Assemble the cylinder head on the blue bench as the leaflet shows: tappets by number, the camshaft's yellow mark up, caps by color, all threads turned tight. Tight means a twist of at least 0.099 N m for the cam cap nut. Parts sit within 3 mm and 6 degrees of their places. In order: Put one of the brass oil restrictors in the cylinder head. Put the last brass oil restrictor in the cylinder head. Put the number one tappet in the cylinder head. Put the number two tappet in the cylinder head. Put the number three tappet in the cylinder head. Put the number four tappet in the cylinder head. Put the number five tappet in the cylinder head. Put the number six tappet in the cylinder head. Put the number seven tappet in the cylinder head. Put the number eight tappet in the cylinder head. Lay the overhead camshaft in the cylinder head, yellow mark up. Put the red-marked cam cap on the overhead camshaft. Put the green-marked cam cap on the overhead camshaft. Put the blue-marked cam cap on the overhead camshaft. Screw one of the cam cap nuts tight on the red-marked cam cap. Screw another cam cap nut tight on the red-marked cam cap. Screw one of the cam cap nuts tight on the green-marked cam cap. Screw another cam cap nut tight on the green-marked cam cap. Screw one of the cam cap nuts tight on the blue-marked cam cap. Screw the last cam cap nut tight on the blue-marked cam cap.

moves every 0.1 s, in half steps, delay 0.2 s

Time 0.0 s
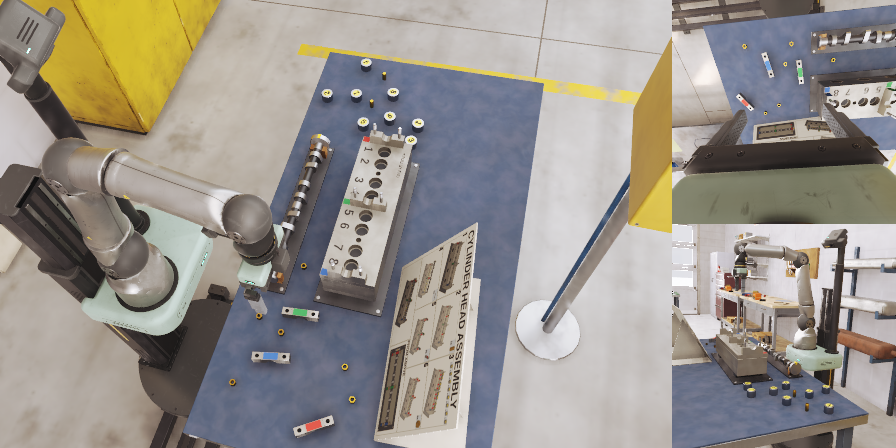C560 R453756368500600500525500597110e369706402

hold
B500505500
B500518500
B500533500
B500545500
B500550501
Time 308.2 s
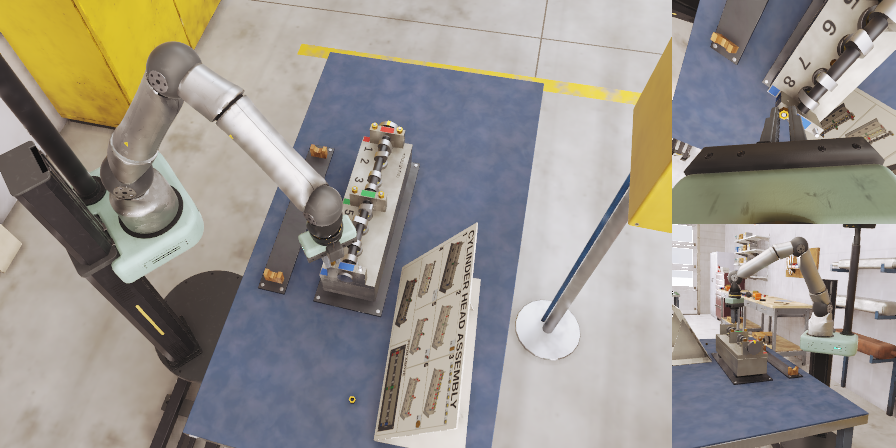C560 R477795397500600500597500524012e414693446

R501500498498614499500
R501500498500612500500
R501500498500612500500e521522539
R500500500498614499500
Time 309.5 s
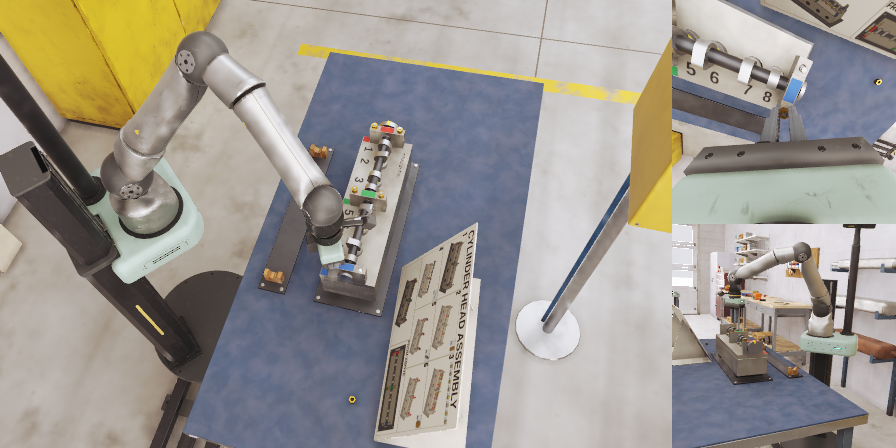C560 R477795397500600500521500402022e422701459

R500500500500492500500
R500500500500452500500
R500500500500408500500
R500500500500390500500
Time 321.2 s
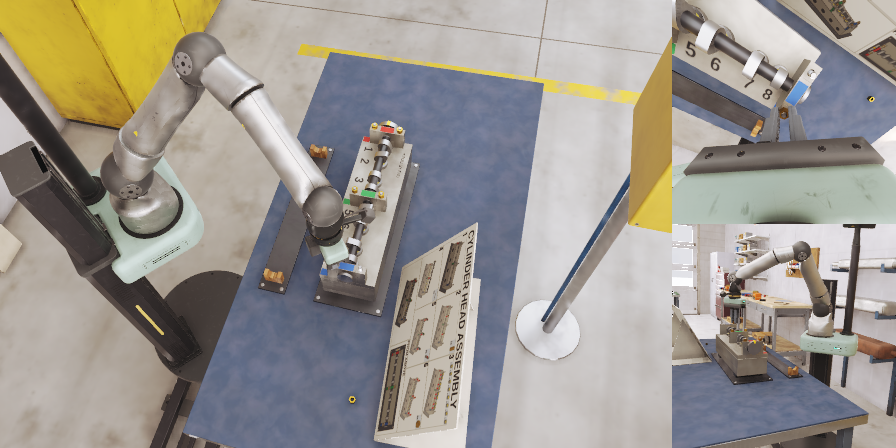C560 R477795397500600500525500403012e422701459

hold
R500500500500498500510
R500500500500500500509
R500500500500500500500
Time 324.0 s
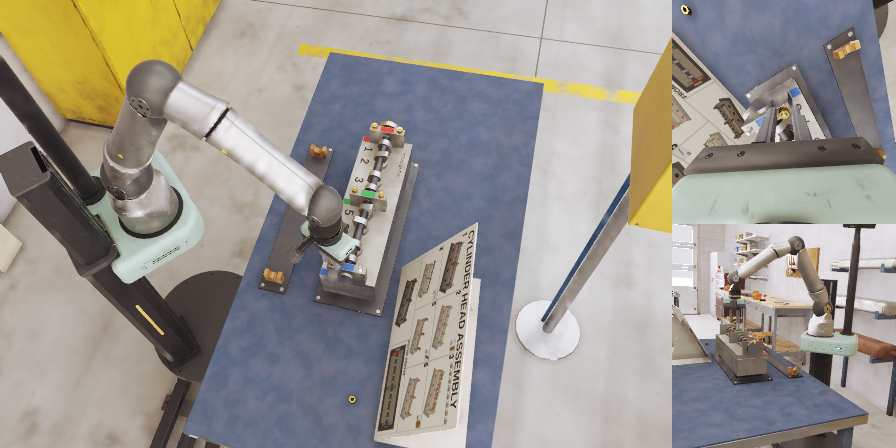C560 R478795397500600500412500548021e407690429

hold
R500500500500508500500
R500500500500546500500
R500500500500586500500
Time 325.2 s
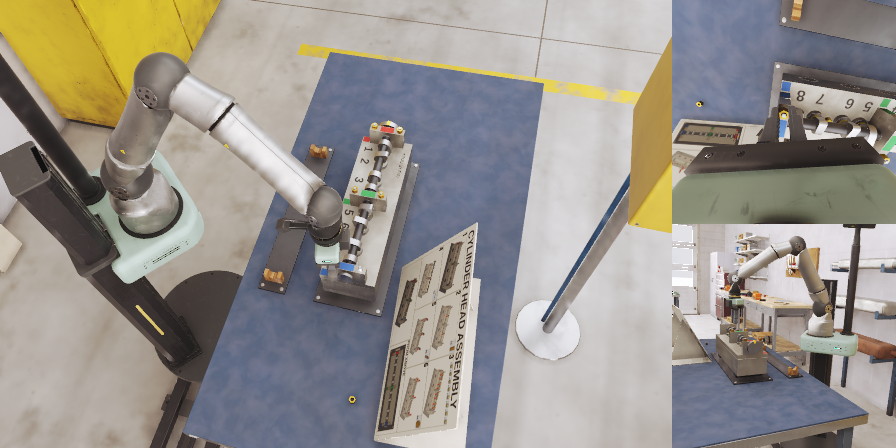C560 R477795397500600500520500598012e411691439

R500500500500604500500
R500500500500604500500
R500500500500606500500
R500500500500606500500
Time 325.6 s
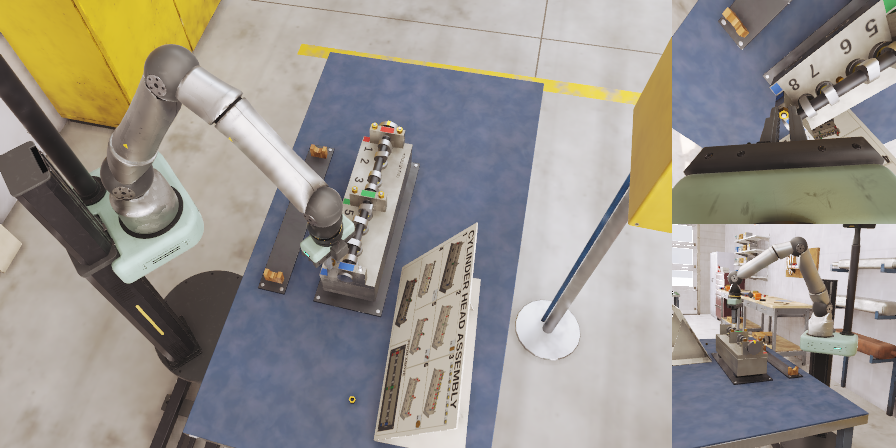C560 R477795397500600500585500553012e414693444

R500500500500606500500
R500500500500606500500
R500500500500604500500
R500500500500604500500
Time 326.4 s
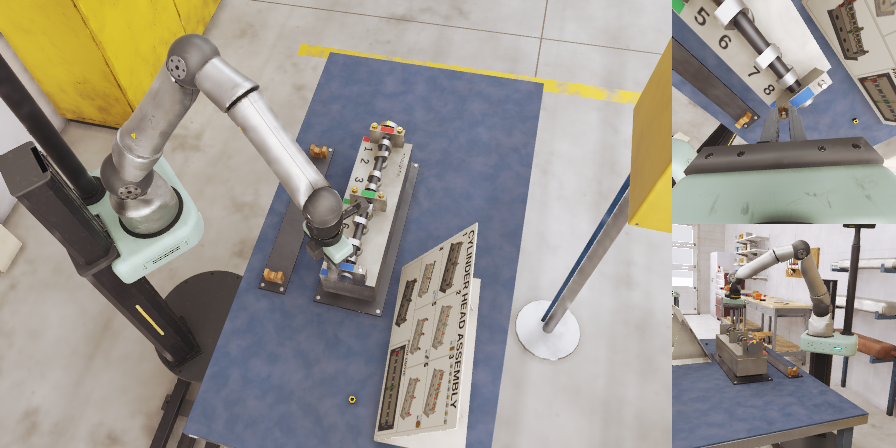C560 R477795397500600500556500417012e420698455

R500500500499562502500
R500500500498554499500
R500500500498544499500
R500500500500534500500
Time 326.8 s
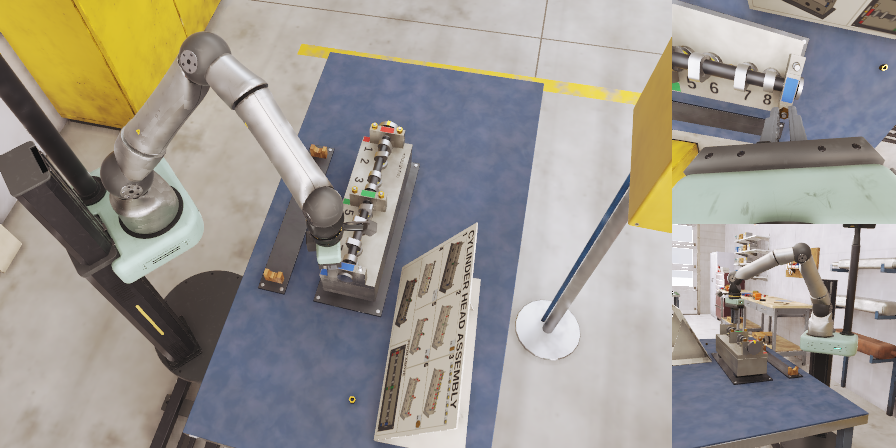C560 R477795397500600500496500400013e423703462

R500500500500520500500
hold
hold
R500500500500500500510
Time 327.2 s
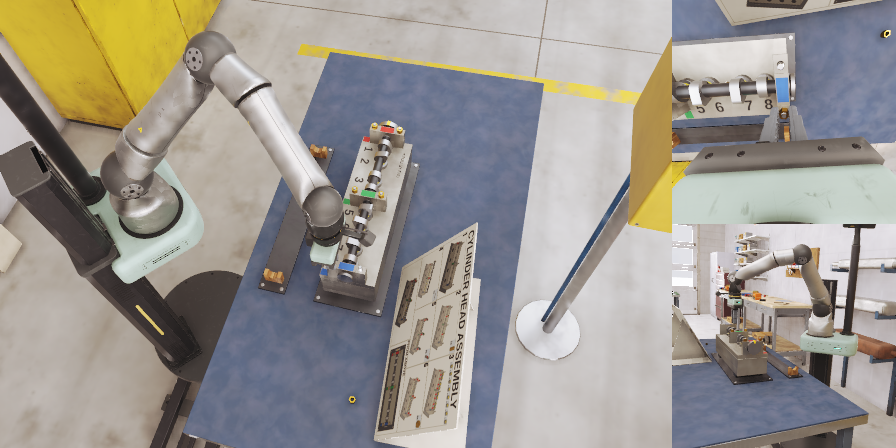C560 R477795397500600499476499403013e424704463

R500500500500500500508
hold
hold
hold
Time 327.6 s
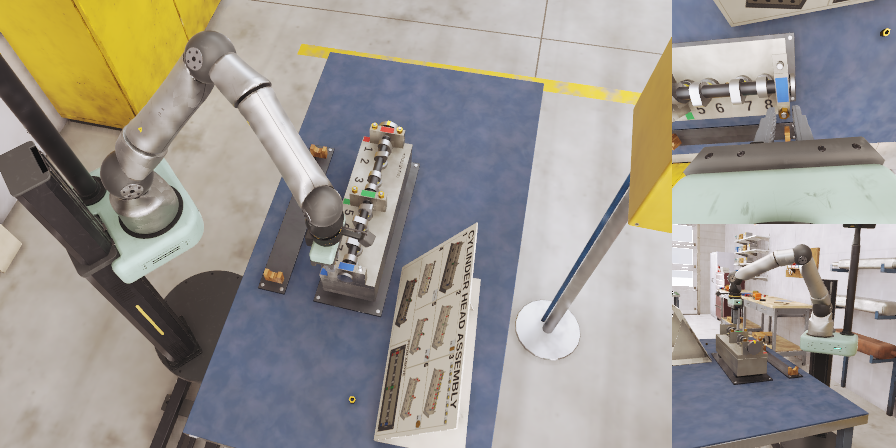C560 R477795397500600499476499403021e424704463

hold
R499476497500486500500
R502456492500468500500
R502466477500444500500
R505490462499422502500
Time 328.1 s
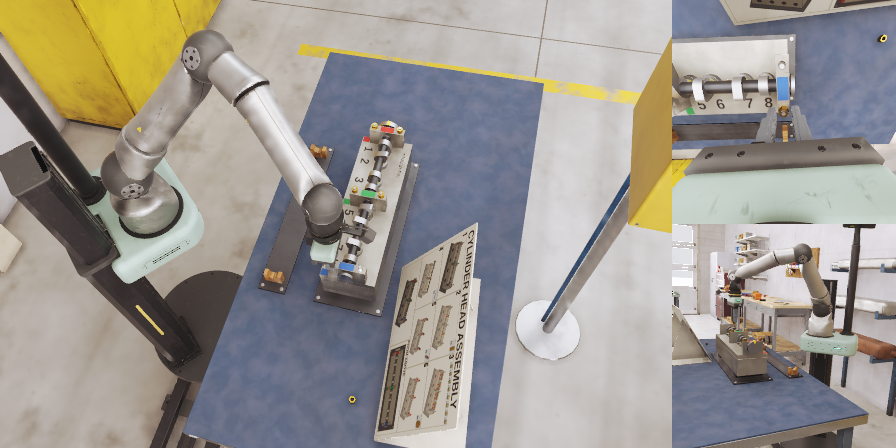C560 R478790396500600499488499401021e422701462

R506510450499408502500
R510522443502402501510e515508441
R510532434502398501500e520516434
R511542427500396500500e521518428
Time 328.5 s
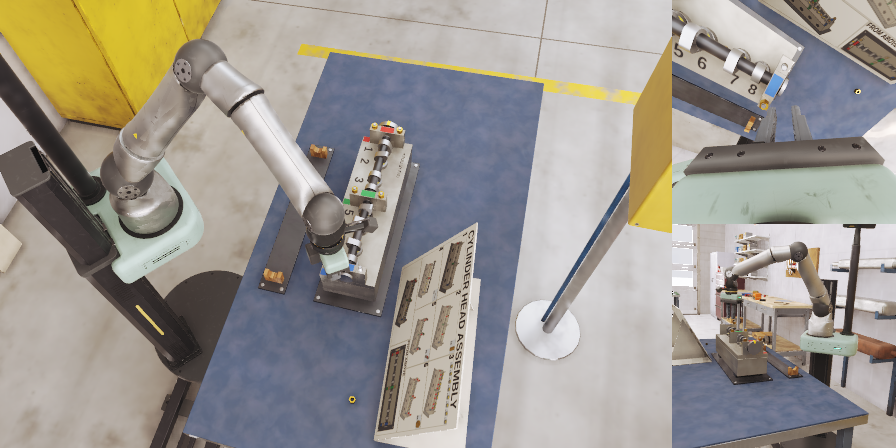C560 R479791386500600500552500415029e423701450

R510546425500396500500e521522424
R510546423500394500500e518528422
R512546424501394498500
R510546423500396500500
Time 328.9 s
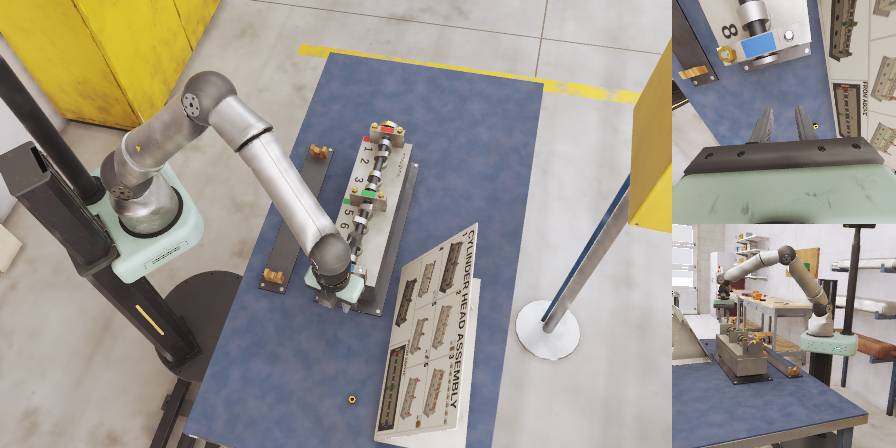C560 R481801369499600500598500479031e428706433

R510546423500396500500
R511546426500396500500
R510546425498396499500
R511546426499396497500
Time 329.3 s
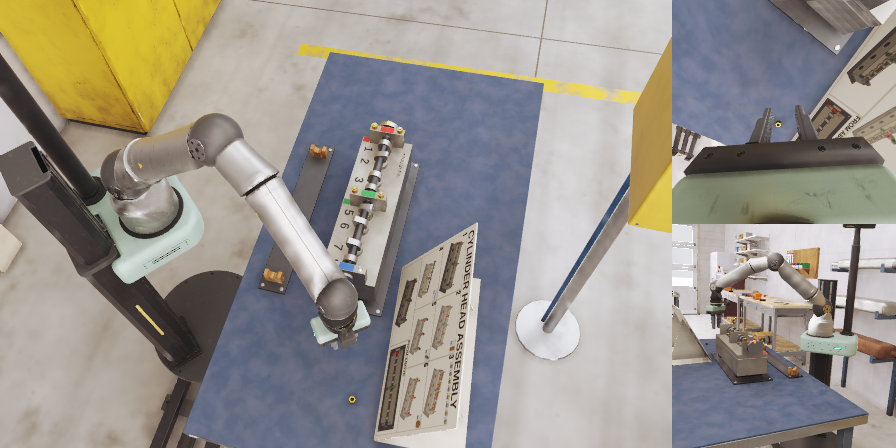C560 R484812352499600500583501556031e430715415

R511544432500396500500
R508542442500402500500
R507542457500434500500
R505542467500470500500
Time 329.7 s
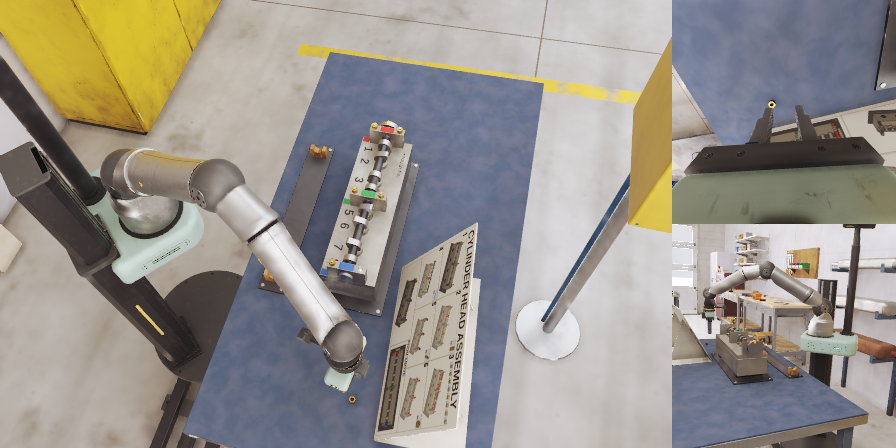C560 R486822337500600500519500598031e430727398

R503534484498490499500
R501524494
R500510500
R500504500
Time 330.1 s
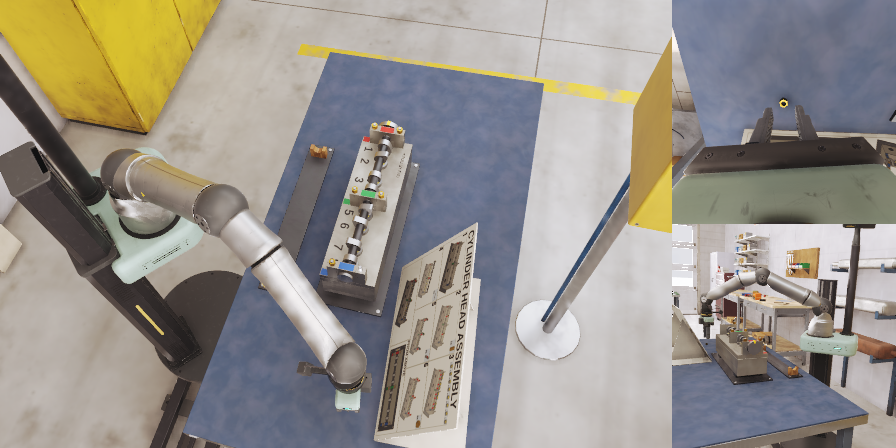C560 R487829333500600499505501600031e431733394

hold
hold
hold
R500524500502496501500
R501544498502494501500
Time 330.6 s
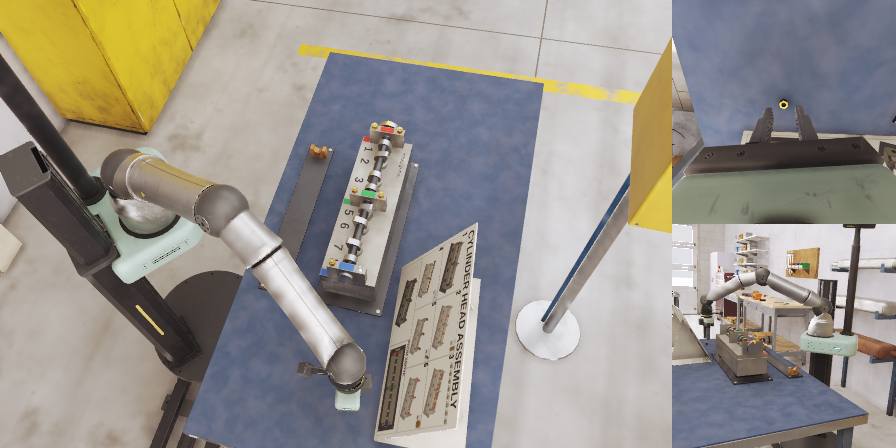C560 R487829333500600499506501600031e431733394

R499542497500496500500
R500526500
R500512500
hold
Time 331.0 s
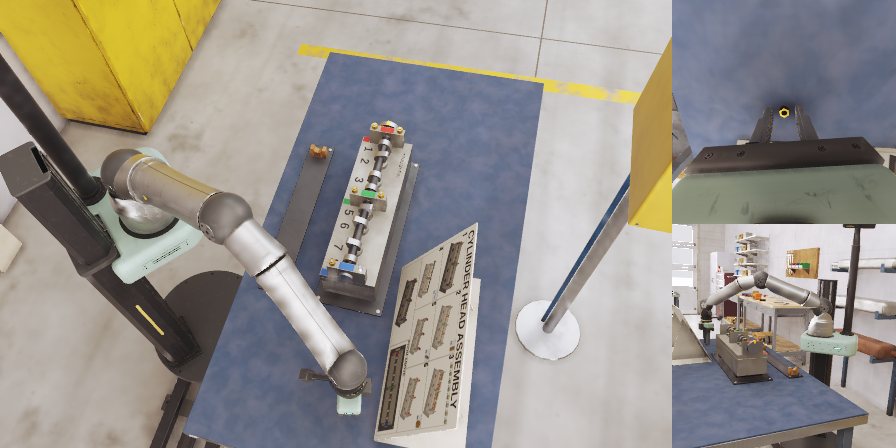C560 R487837333500600500502500600031e432738392

R500500500
R500500500500500500469
hold
hold
hold
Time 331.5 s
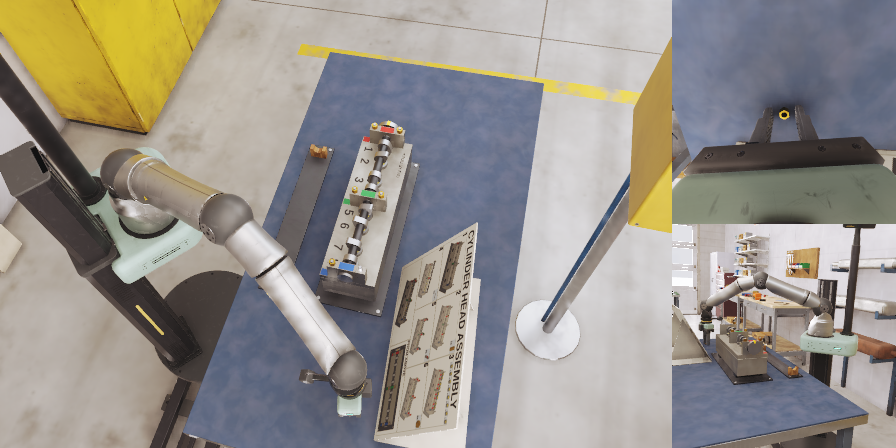C560 R487838333500600500503500600012e432738392

hold
hold
R501474503500488500500
R502446510500472500500
R503430526500450500500
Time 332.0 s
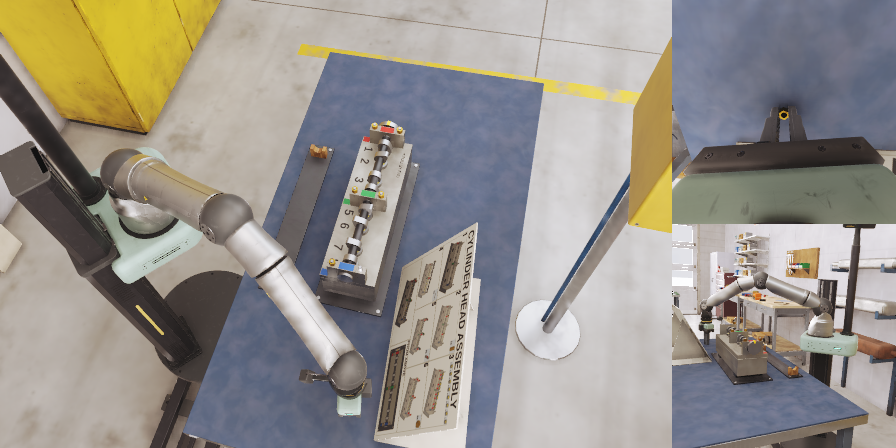C560 R487836333500600500499500600012e432737392

R503432544500432500500
R504434560500418500500
R506436570500410500500
R508436575501410503500
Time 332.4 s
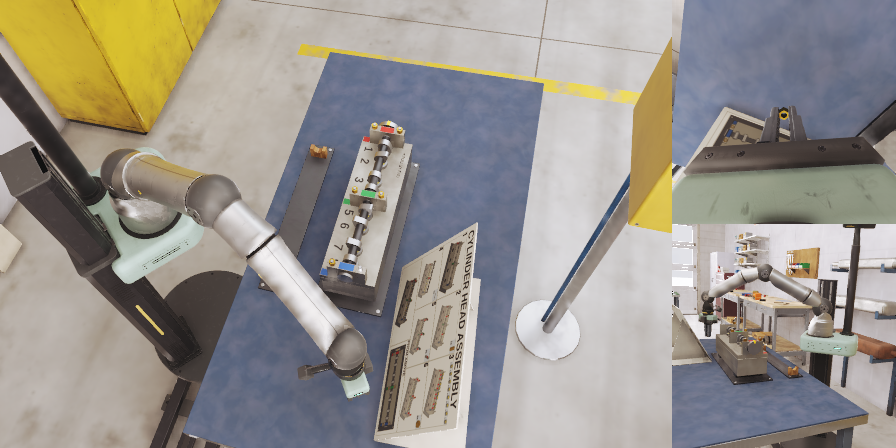C560 R488821342501600499451501587012e427723397

R508438579501414503500
R508440579500416500500
R507438579500414500500
R507438579502414501500
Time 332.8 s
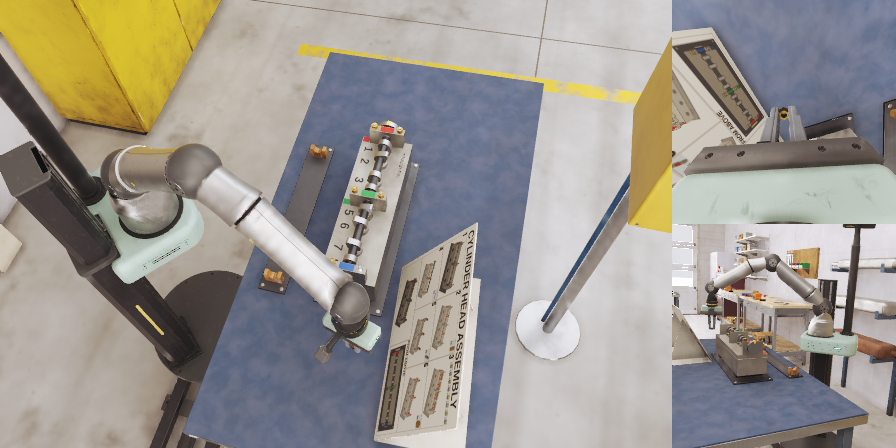C560 R489809357500600499411500545012e422713403

R508440579502416501500
R508440579500416500500
R507440579499414502500
R507448572499412502500
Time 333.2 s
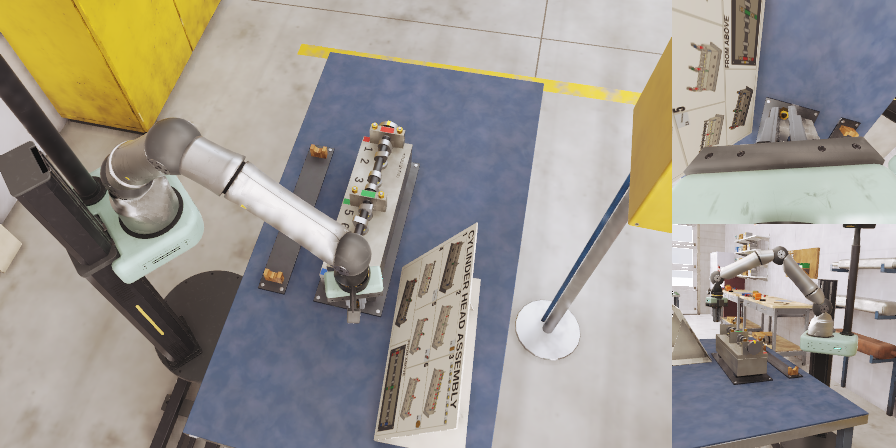C560 R491795375501600500402500480012e415703409

R506458565502416501500
R504478551502444501500
R503500535500474500500
R505512518500490500500
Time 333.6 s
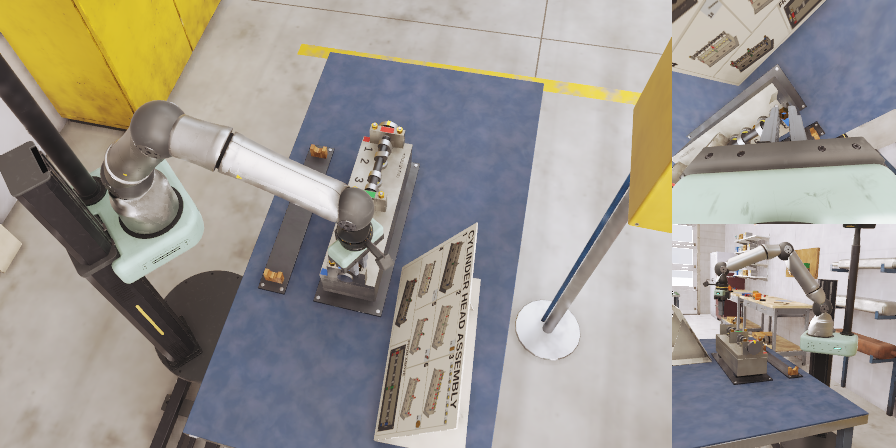C560 R492784391500600499435500424012e410697414

R502516505
R500512500
hold
hold
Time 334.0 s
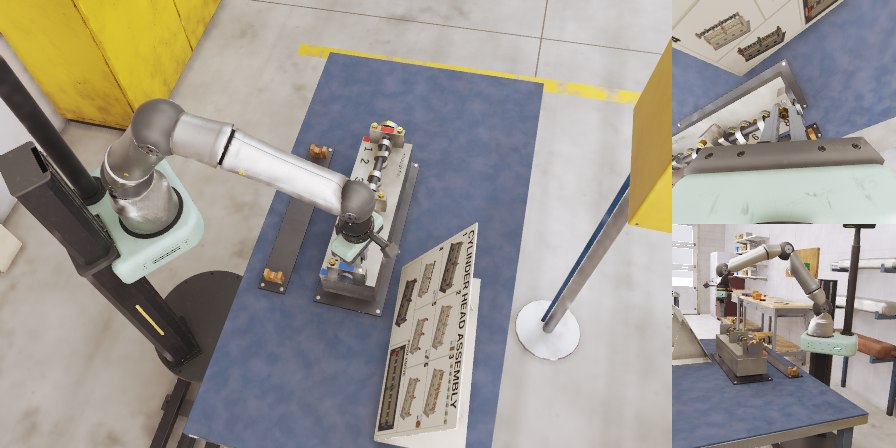C560 R493787393500600499438500421012e410697415

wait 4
R500514500
R499526497
R501524498499500497500
R500516500
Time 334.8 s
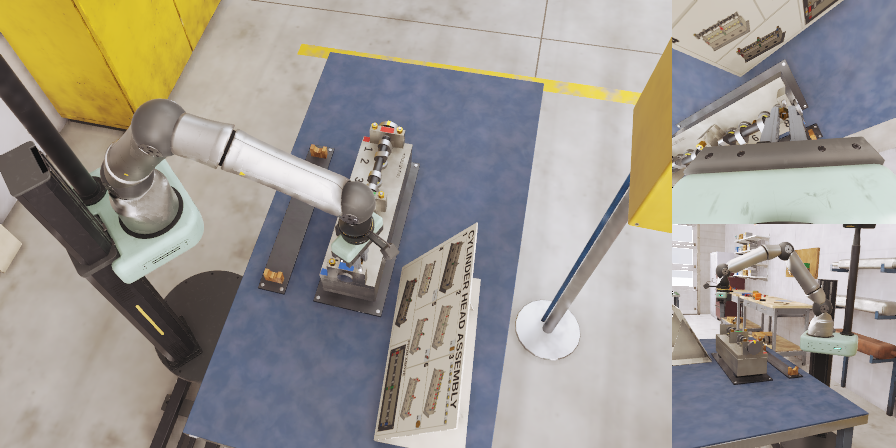C560 R493789393500600499438500421012e411698414

R499512502500500500500
R500512500
R500516500
R500516500
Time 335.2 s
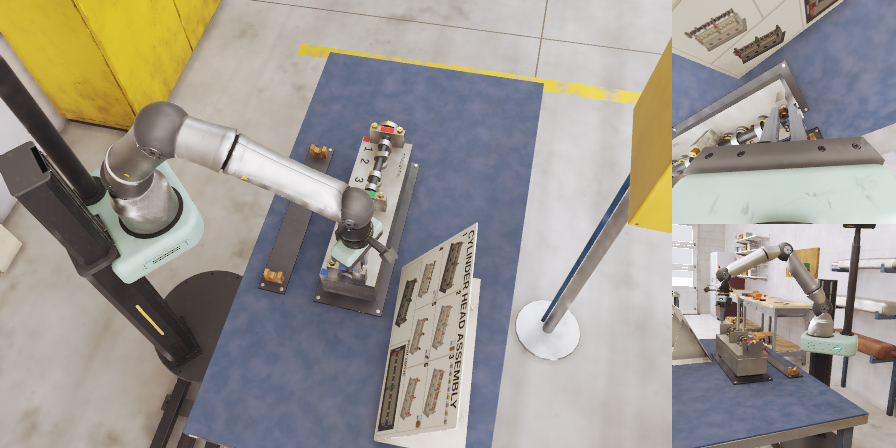C560 R493793393501600499438500421012e412698414

R500510500
hold
hold
R500504500500550500500
